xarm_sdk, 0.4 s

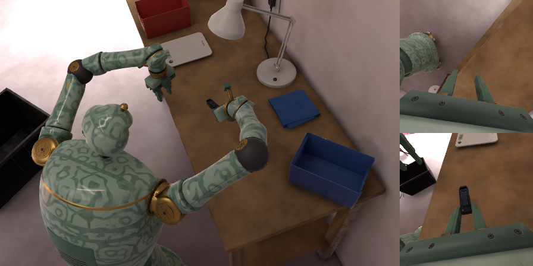R 613 -190 884, 36 61 -70, 86 -51 0, 24. L 581 28 913, 0 0 -100, 95 -32 0, 40. Camera -219 -623 2053, 49 31 -81, 43 -90 -9
right.set_servo_cartesian([613.4, -190.1, 883.9, 180.0, -45.2, 59.6])
right.set_gripper_position(188)
left.set_servo_cartesian([581.0, 28.4, 913.3, -179.9, 0.2, 71.5])
left.set_gripper_position(309)

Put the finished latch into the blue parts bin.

right.set_servo_cartesian([619.5, -278.9, 924.3, 179.8, -35.4, 39.0])
right.set_gripper_position(137)
left.set_servo_cartesian([581.0, 28.6, 912.5, -179.7, 0.1, 71.5])
